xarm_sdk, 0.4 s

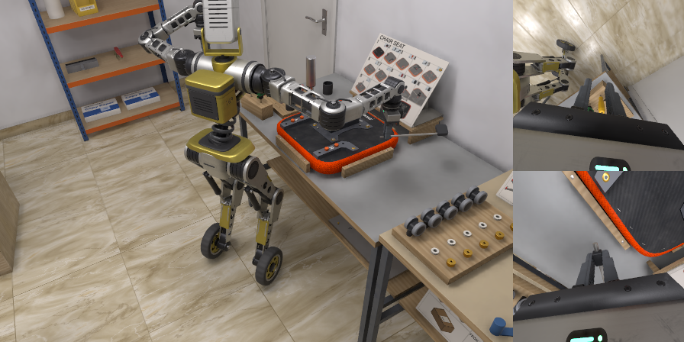R 221 -627 177, 0 0 -100, 85 53 0, 15. L 317 331 332, 0 0 -100, 98 18 0, 26. Base. Camera -1185 -997 1127, 63 46 -62, 54 -84 -7
right.set_servo_cartesian([221.1, -627.2, 177.3, -180.0, 0.3, 122.3])
right.set_gripper_position(118)
left.set_servo_cartesian([317.4, 331.4, 331.6, 180.0, -0.2, 100.1])
left.set_gripper_position(199)
base.move(0.0, 0.0, 0.0)

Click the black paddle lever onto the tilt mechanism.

right.set_servo_cartesian([209.7, -547.7, 203.4, -179.9, -0.2, 154.1])
right.set_gripper_position(3)
left.set_servo_cartesian([317.3, 331.5, 331.5, 179.9, -0.1, 100.1])
